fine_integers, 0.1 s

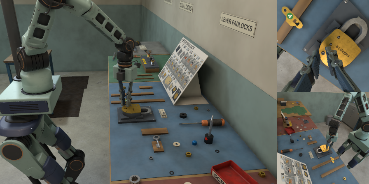R 428 -35 62, 0 0 -100, 83 -56 0, 17. Base. Camera 362 -1042 590, 11 90 -43, 99 -12 1
42790,-3512,6170,27738,14690,54,1703,0,0,0

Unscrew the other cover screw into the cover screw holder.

42794,-3504,6193,27744,14680,53,802,-4,-18,1
